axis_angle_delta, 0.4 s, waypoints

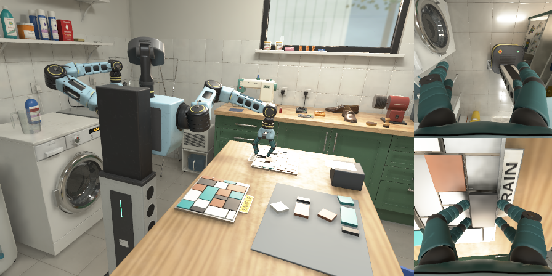R 382 -487 24, 0 6 -100, -1 100 6, 45, tips 19 -30 131, 19 32 131, -19 31 131, -19 -30 131. L 300 349 200, -1 1 -100, 0 -100 -1, 112, tips 19 66 131, 19 -66 131, -19 -66 131, -19 66 131. Base. Camera -899 -647 522, 89 33 -32, 36 -93 3

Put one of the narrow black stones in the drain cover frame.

right position: 0.0 0.0 0.2; gripper: 5.5; thumb: 0.0 -0.6 0.0; index: 0.0 0.4 0.0; middle: 0.0 0.5 0.0; ring: 0.0 -0.6 0.0
left position: 0.0 0.0 0.0; rotation: -0.48 -0.68 0.55 0.1
base: 0.0 0.0 0.0
